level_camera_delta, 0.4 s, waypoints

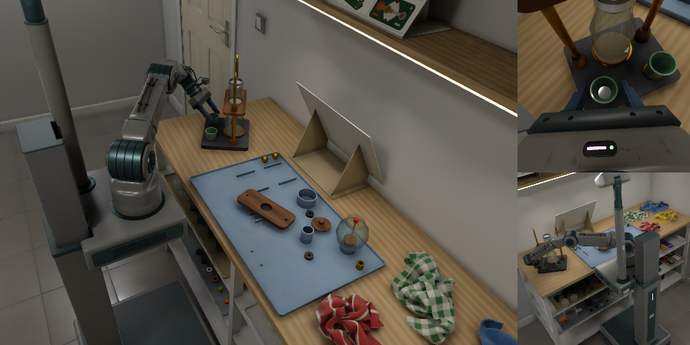R -138 964 1580, 63 74 -23, -34 -1 -94, 62. Base. Camera 1024, 4 63 78, 100 -7 0

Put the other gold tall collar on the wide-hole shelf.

R465452513 B500500500
